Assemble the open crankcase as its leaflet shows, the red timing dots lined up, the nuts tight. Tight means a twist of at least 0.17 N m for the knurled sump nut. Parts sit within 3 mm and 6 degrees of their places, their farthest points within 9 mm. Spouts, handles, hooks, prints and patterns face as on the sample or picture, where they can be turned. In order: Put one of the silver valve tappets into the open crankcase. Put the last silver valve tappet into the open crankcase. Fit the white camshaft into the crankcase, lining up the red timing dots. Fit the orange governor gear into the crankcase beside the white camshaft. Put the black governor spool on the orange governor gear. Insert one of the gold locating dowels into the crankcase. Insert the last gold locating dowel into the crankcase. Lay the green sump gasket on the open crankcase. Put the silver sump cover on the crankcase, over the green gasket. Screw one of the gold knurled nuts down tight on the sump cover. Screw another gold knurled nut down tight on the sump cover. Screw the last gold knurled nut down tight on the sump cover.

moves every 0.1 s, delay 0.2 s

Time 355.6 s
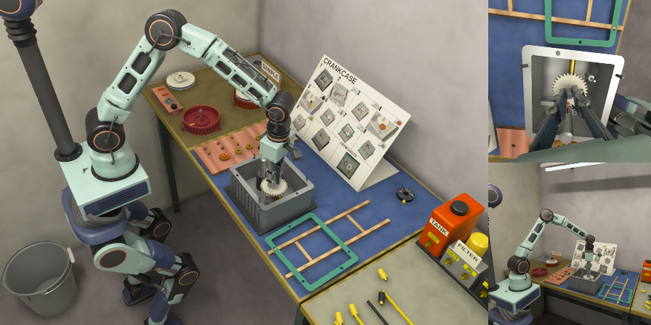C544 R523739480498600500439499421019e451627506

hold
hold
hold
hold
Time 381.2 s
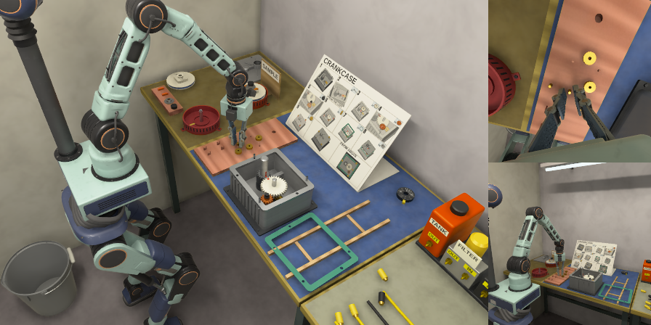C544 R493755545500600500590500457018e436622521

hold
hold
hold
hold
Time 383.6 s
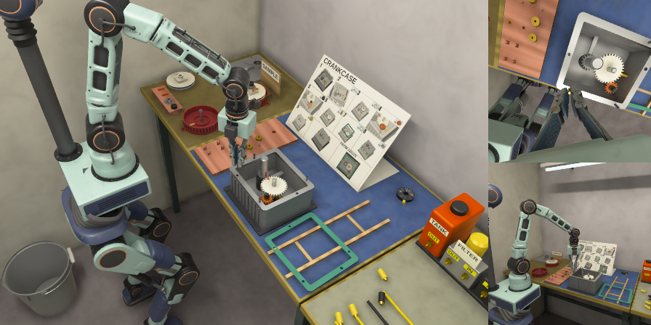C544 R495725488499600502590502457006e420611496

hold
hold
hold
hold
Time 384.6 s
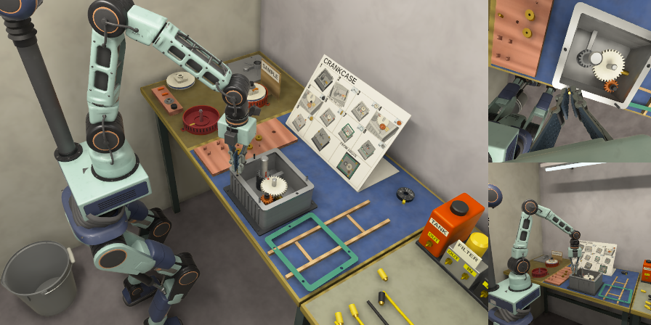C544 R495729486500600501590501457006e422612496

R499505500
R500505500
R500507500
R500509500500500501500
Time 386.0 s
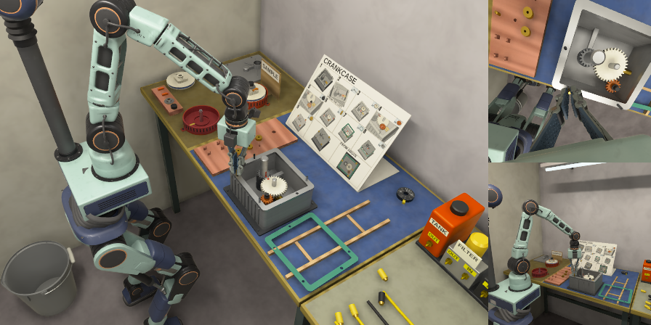C544 R494731486499600501590501457006e422612497

R500506500
R500507500
R500506500
R500505500
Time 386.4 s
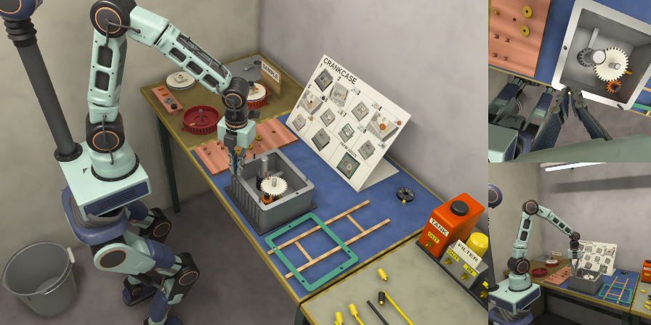C544 R494731486499600501590501457006e423612497

R500505500
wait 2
R500506500
R500507500
R500509500
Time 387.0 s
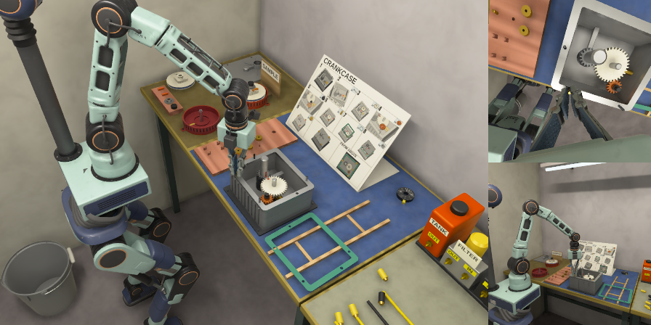C544 R494732486499600501590501457006e424612497

R500512500
R500512500
R500514500
hold
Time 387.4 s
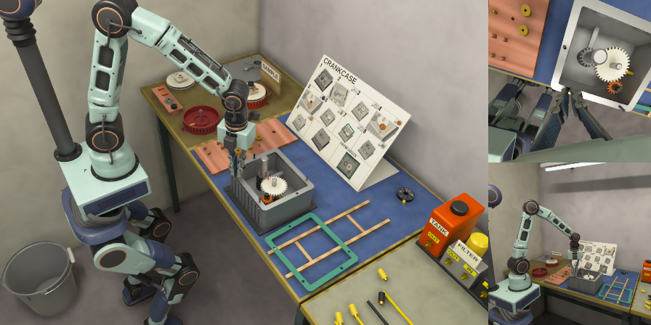C544 R494733486500600501590501456006e424613497

hold
R500512500
R500510500
R500507500
R500503500
R500501500
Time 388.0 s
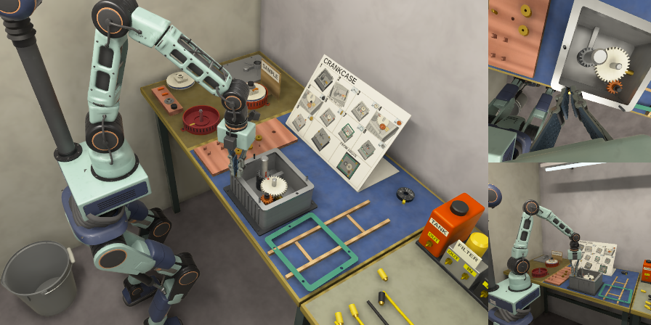C544 R494733486500600501590501456006e424613497

R500499500
hold
hold
R500499500500500500513
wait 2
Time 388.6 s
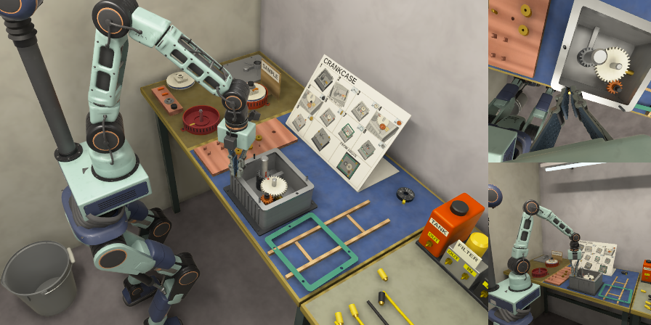C544 R494733486499600501590501457006e424613497

hold
hold
hold
hold
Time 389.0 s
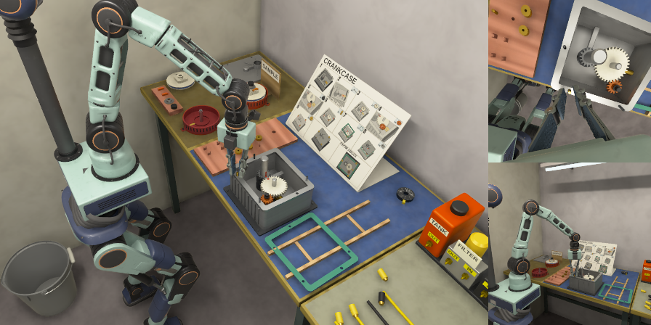C544 R494733486499600501590501457019e424612497

hold
R500496500
R499492502
R499489509
R499489519
R498492532
R496497543
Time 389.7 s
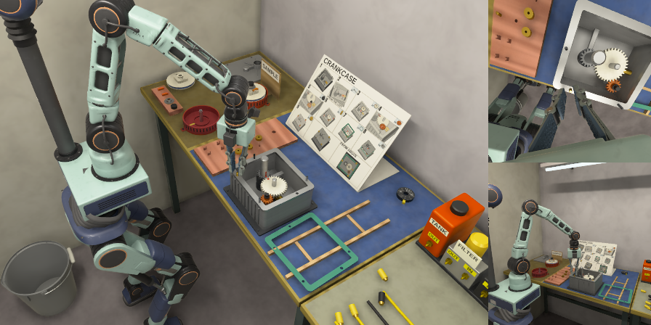C544 R494730487499600501590501456019e421612497

R495502550
R496506551
R496511550500500500500
R496515550
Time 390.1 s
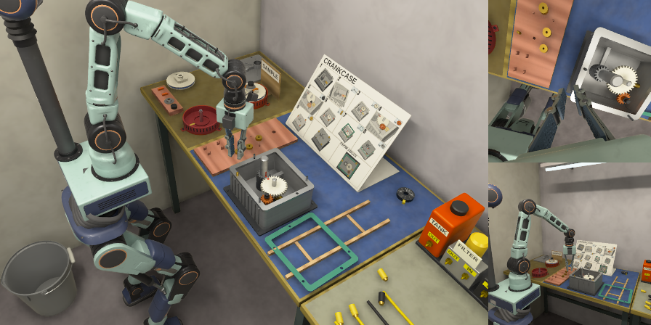C544 R492728504499600500590501457019e419611499

R496518550
R496520549
R496520548
R496519548501500499500
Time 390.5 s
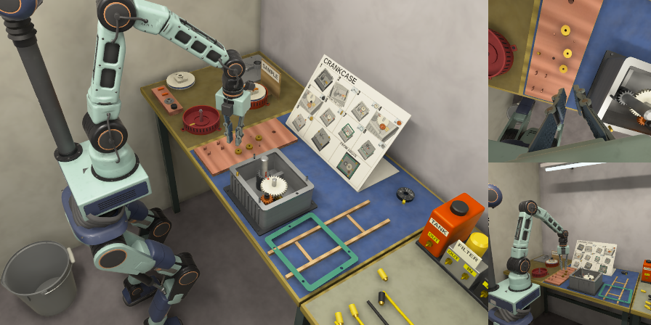C544 R491734526499600499590500456019e423613506

R496519546e510510526
R496518541
R498516529
R499514517
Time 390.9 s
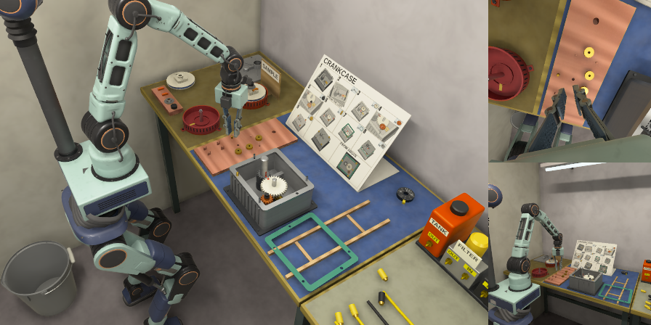C544 R489742546500600499590500456019e428617516

R500510507
R500506502
R499503500
hold
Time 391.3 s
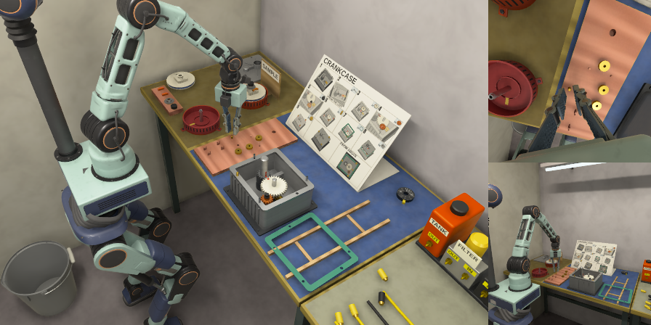C544 R488748555500600500590500456019e431620522

hold
hold
hold
R500503499
R500506498
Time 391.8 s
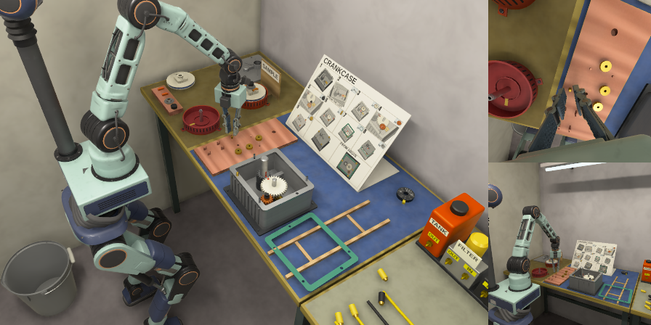C544 R488749555500600500590500456019e432620522

R499510498
R499511498
R500510499
R500507499
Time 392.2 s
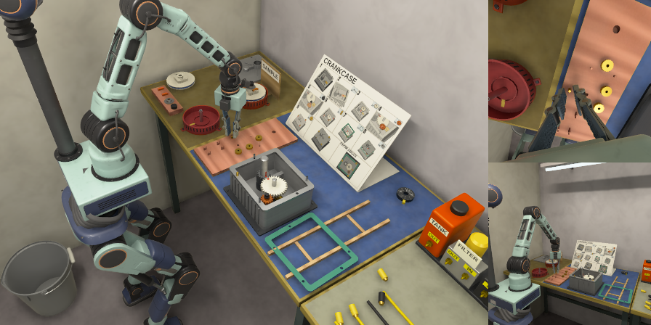C544 R488752554500600500590500456019e433621523

hold
hold
R500500501500499500480
hold
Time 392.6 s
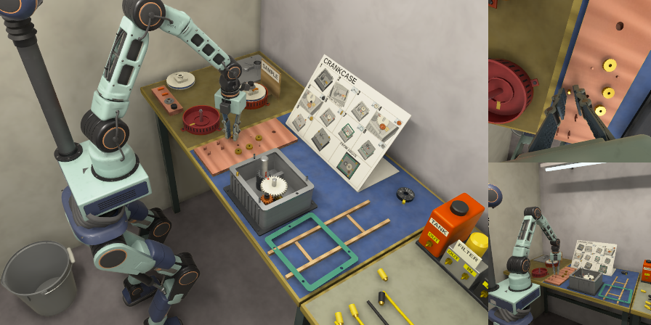C544 R488755554500600500590500456019e434622524

R500500500
hold
hold
hold
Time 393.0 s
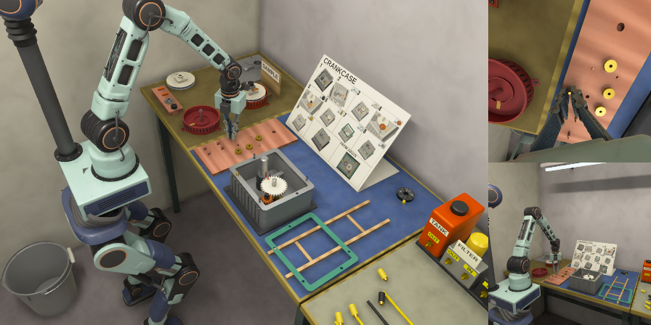C544 R488755554500600500590500457007e434622524

hold
hold
hold
hold
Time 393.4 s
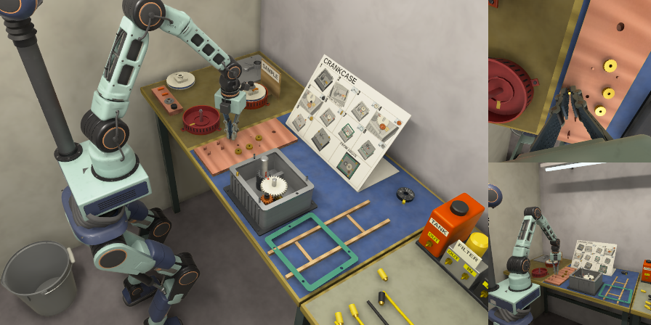C544 R488755554500600500590500457006e434622524

R500498500
R500495500
R500487500
R501480498
R505472491
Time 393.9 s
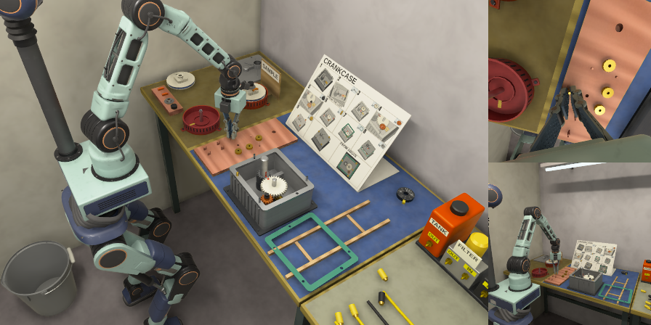C544 R488753554500600500590500457006e434622524

R511468482
R517469471
R522472462
R524475459
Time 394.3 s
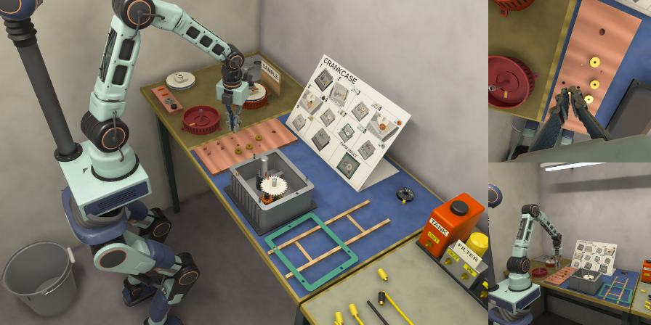C544 R491741549500600500590500457006e429618518

R525475459
R524475459499501500500
R524475458
R524476458
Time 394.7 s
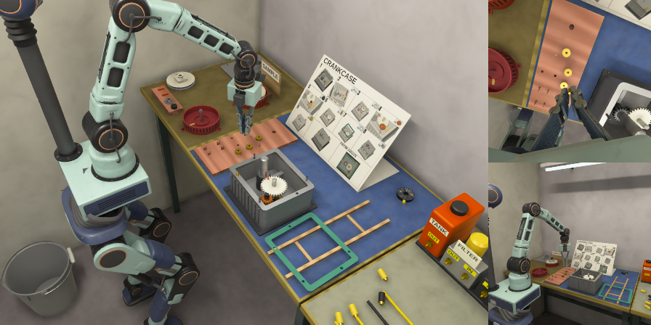C544 R501729531500600501590501457006e428616510

R525477457
R525480457
R526484457
R527490456
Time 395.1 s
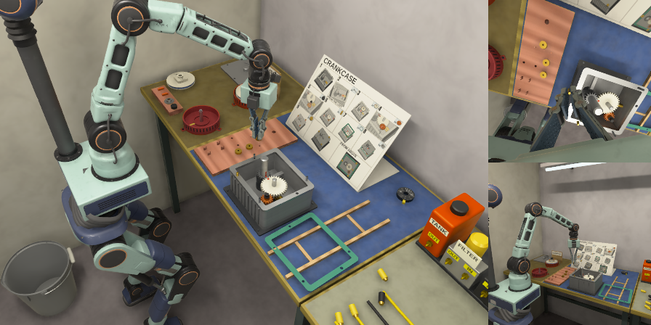C544 R512719513500600501590501457006e431616505

R527496454
R527502454
R527506454499500500500
R527512454
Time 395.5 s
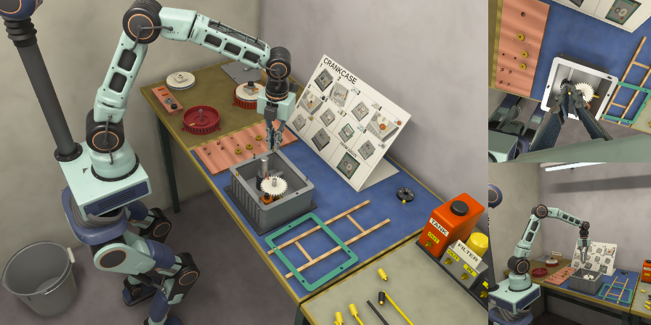C544 R523715494499600501590501457006e439619501

R525517456e530520489
R522519461
R520518467
R513516478
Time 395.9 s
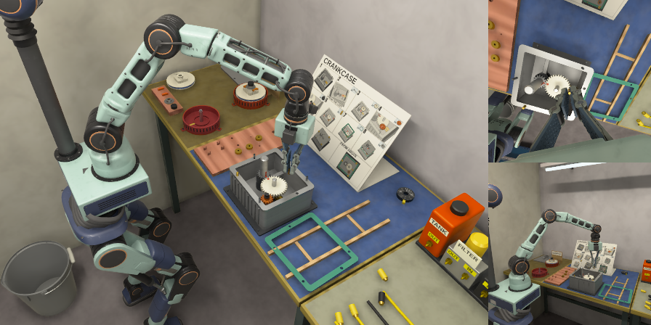C544 R535721474499600501590502457006e452627496

R507515489
R502510497
R500506499500500500500
R500503500
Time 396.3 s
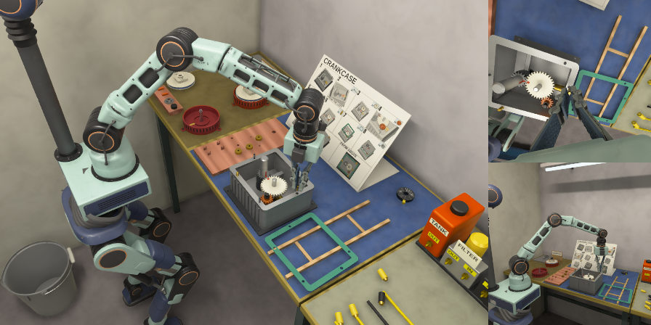C544 R540728466499600500590501457006e460633492

hold
R500500501
hold
hold
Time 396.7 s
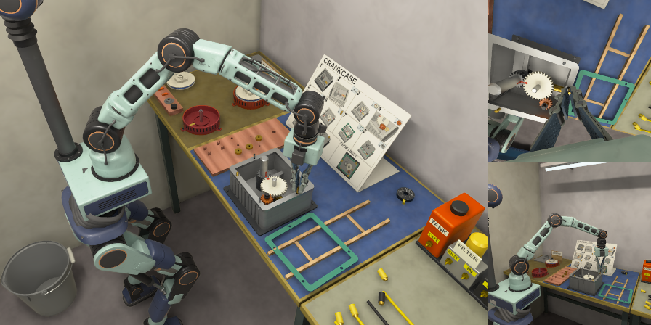C544 R540729466499600501590501457006e460634491

hold
R500501501
R500503501
R499504502501500500500
R499505501
R500505500
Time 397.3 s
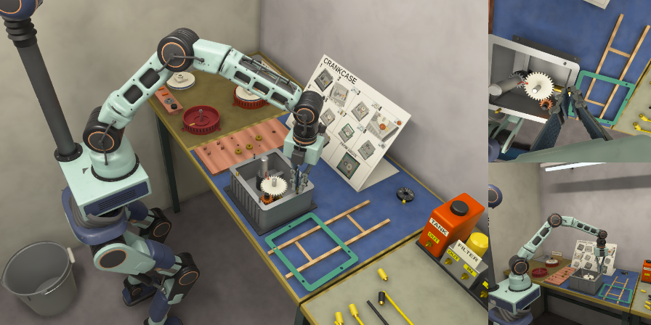C544 R540729467499600501590501457006e460634492

R500506500
R500506500
R500506501
hold
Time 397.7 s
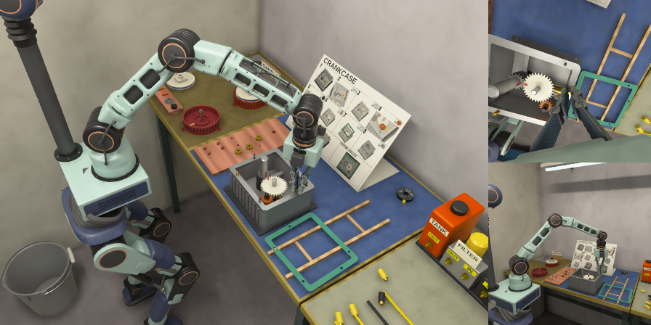C544 R539731467499600501590501457006e461634491

hold
hold
R500506500
R500508500
R500510501
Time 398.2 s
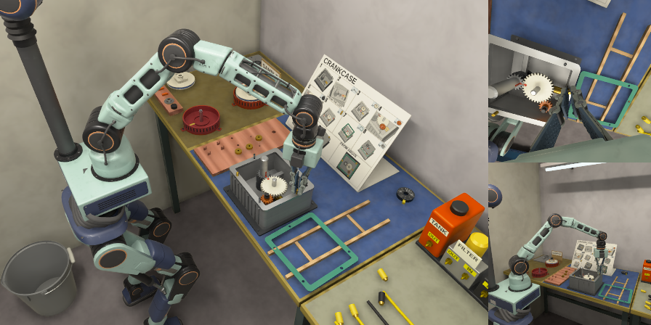C544 R539732467500600501590501457006e461634491

R500512501
R500512501
R500512501
hold
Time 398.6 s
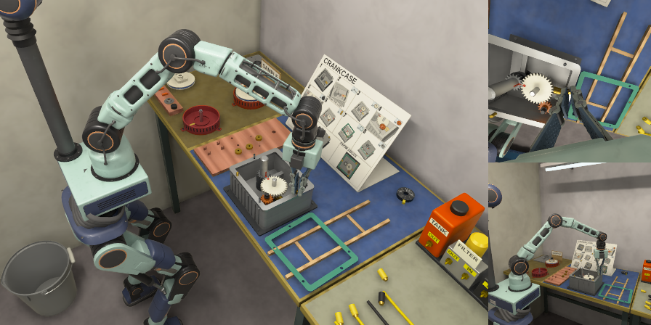C544 R539733467500600501590501456006e461634491

hold
R500511501
R500509501
R500505501
R500502501
R500500501
R500499501
